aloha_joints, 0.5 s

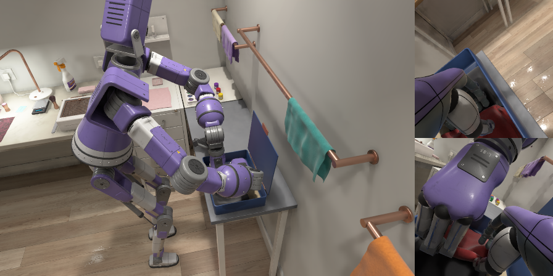R joints 72 48 -83 69 140 -59 -105, 428 -166 776, -9 35 -93, -2 94 35, 24, tips 15 27 124, 21 66 125, 4 66 125, -13 67 122. L joints 86 -5 -104 79 64 -57 1, 348 -168 776, 3 34 -94, -2 94 34, 24, tips 15 -27 124, 21 -67 125, 4 -67 125, -13 -67 122. Torso joints 460. Base. Camera 234 -1026 1757, 8 75 -65, 99 -16 -6
[1.510, -0.081, -1.821, 1.374, 1.114, -0.996, 0.017, 0.26, 0.015, -0.027, 0.124, 0.021, -0.067, 0.125, 0.004, -0.067, 0.125, -0.013, -0.067, 0.122, 1.253, 0.835, -1.451, 1.199, 2.447, -1.036, -1.826, 0.25, 0.015, 0.027, 0.124, 0.021, 0.066, 0.125, 0.004, 0.066, 0.125, -0.013, 0.067, 0.122, 0.460, 0.000, 0.000, 0.000]

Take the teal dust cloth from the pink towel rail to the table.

[1.483, -0.076, -1.760, 1.389, 1.083, -1.053, 0.003, 0.26, 0.015, -0.028, 0.125, 0.020, -0.067, 0.126, 0.004, -0.067, 0.125, -0.013, -0.067, 0.122, 1.268, 0.856, -1.450, 1.225, 2.445, -1.041, -1.808, 0.25, 0.015, 0.027, 0.124, 0.021, 0.066, 0.125, 0.004, 0.066, 0.125, -0.013, 0.067, 0.122, 0.460, 0.000, 0.000, 0.000]
